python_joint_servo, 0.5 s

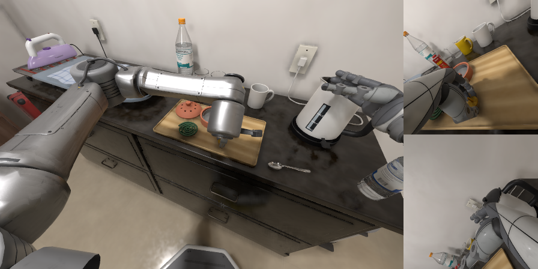R joints 13 49 29 141 -126 69 -59, 515 -276 282, 65 76 4, 75 -63 -20, 104, tips 9 -10 133, 25 112 135, 7 113 135, -11 113 131. L joints 85 32 -72 115 -129 99 -80, 516 -25 26, 3 0 -100, -100 -7 -4, 22, tips 15 -31 134, 26 -69 136, 7 -69 135, -11 -44 69. Torso joints 612. Camera 134 7 461, 68 8 -73, 11 -99 0
right.servo_j([0.226, 0.861, 0.511, 2.460, -2.204, 1.199, -1.033])
right.gripper.move(0.104)
right.move_thumb(0.009, -0.010, 0.133)
right.move_index(0.025, 0.112, 0.135)
right.move_middle(0.007, 0.113, 0.135)
right.move_ring(-0.011, 0.113, 0.131)
left.servo_j([1.477, 0.560, -1.251, 2.007, -2.250, 1.725, -1.397])
left.gripper.move(0.022)
left.move_thumb(0.015, -0.031, 0.134)
left.move_index(0.026, -0.069, 0.136)
left.move_middle(0.007, -0.069, 0.135)
left.move_ring(-0.011, -0.044, 0.069)
torso.move(0.612)

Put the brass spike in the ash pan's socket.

left.servo_j([1.503, 0.570, -1.227, 2.009, -2.214, 1.738, -1.406])
left.gripper.move(0.006)
left.move_thumb(0.016, -0.041, 0.132)
left.move_index(0.025, -0.063, 0.135)
left.move_middle(0.007, -0.066, 0.134)
left.move_ring(-0.011, -0.045, 0.063)
